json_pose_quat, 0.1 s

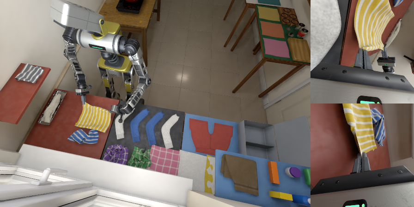R 383 -134 844, 77 25 -59, 61 -1 79, 2. L 399 110 846, 1 -76 -65, 14 -64 75, 2. Base. Camera 779 552 1980, -43 -9 -90, -24 97 2
{"right": {"position": [0.383, -0.134, 0.844], "rotation": [0.228, 0.596, 0.664, 0.391], "gripper": 0.002}, "left": {"position": [0.399, 0.110, 0.846], "rotation": [0.418, 0.906, 0.064, -0.025], "gripper": 0.002}, "base": [0.000, 0.000, 0.000]}

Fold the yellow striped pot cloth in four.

{"right": {"position": [0.358, -0.133, 0.828], "rotation": [0.218, 0.597, 0.668, 0.388], "gripper": 0.000}, "left": {"position": [0.373, 0.111, 0.830], "rotation": [0.396, 0.917, 0.040, -0.020], "gripper": 0.000}}
